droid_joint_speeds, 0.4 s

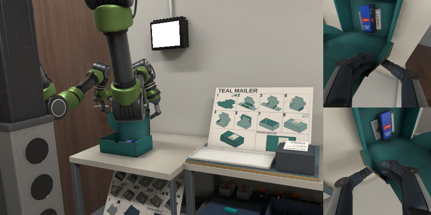R joints -26 17 99 -24 -110 -66, 572 1 171, 28 37 -89, -1 92 38, 13, tips 0 -15 141, 12 15 143, -12 15 143. L joints 0 12 107 -21 -107 -90, 573 213 172, 25 -34 -90, -2 93 -36, 11, tips 0 14 141, 12 -14 142, -12 -14 143. Torso joints 744. Base. Camera -515 -710 418, 85 50 -16, 50 -87 -6

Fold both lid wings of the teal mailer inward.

[-0.09, -0.02, 0.00, -0.13, 0.01, 0.08, 1.00, 0.000, 0.013, -0.003, 0.000, -0.014, -0.002, 0.000, -0.015, -0.001, -0.07, -0.11, 0.10, -0.07, 0.10, 0.07, 1.00, 0.000, -0.012, -0.001, 0.000, 0.013, 0.000, 0.000, 0.015, 0.000, 0.000, 0.000, 0.000, 0.000]
